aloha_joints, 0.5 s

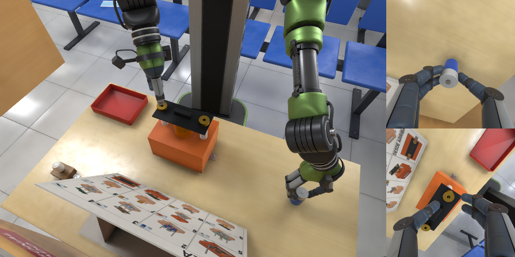R joints -22 1 106 7 -68 170, 498 -36 234, 0 0 -100, -85 -53 0, 40, tips 0 -29 146, 12 28 146, -12 28 146. L joints 12 25 44 -41 -65 -71, 598 393 61, 18 -2 -98, -18 98 -5, 23, tips 0 20 143, 12 -20 146, -12 -21 146. Torso joints 806. Base. Camera 888 181 693, -54 -17 -82, -28 96 -2
[0.215, 0.439, 0.764, -0.723, -1.126, -1.244, 0.18, 0.000, 0.020, 0.143, 0.012, -0.020, 0.146, -0.012, -0.021, 0.146, -0.391, 0.020, 1.851, 0.116, -1.180, 2.966, 0.32, 0.000, -0.029, 0.146, 0.012, 0.028, 0.146, -0.012, 0.028, 0.146, 0.806, 0.000, 0.000, 0.000]

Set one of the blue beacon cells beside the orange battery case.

[0.040, 0.100, 1.282, -0.585, -0.984, -1.820, 0.07, 0.000, -0.010, 0.127, 0.012, 0.006, 0.135, -0.012, 0.007, 0.134, -0.391, 0.021, 1.850, 0.116, -1.179, 2.966, 0.32, 0.000, -0.029, 0.145, 0.012, 0.028, 0.146, -0.012, 0.028, 0.146, 0.806, 0.000, 0.000, 0.000]
